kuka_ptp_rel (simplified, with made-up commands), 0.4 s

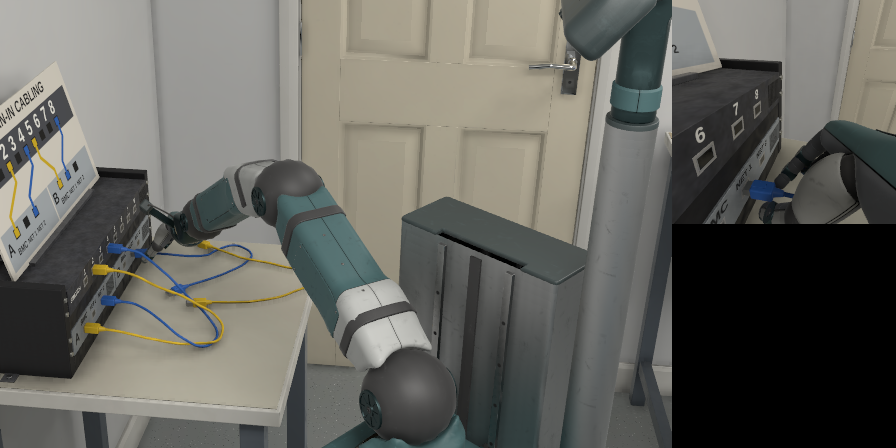R joints 105 59 65 1 53, -120 -790 58, 35 -55 -76, -82 -57 4, 9, tips 16 30 124, 15 63 125, 7 45 63. Torso joints 595. Base. Camera 840 635 949, -64 -63 -44, -70 71 1

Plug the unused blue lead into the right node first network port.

PTP_REL {A1 0.28, A2 -0.69, A3 1.60, A4 -0.98, A5 0.27}
GRIP(9.8)
SET_middle({middle_x 0.1, middle_y -0.2, middle_z 4.7})
